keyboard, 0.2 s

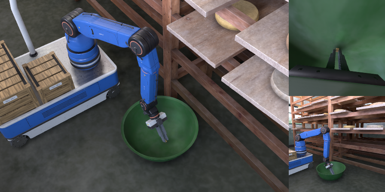R 26 1833 1160, 35 81 -47, 79 1 61, 12. Camera 1859, -5 77 64, 100 6 0

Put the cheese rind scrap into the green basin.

> f2 x2
